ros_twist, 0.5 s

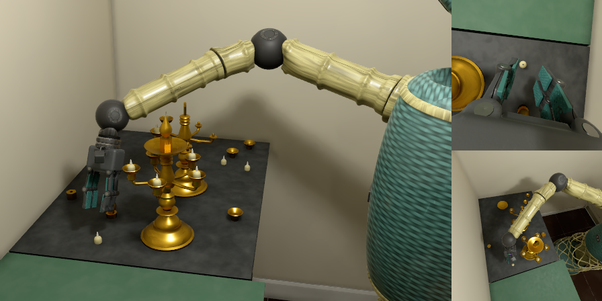R 852 160 101, -6 41 -91, 99 11 -1, 40. Camera 98 1031 772, 38 -83 -42, -90 -43 3

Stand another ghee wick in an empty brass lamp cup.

twist: {linear: {x: -0.023, y: 0.049, z: -0.043}, angular: {x: -0.02, y: 0.00, z: 0.02}}
gripper: {position: 0.040}
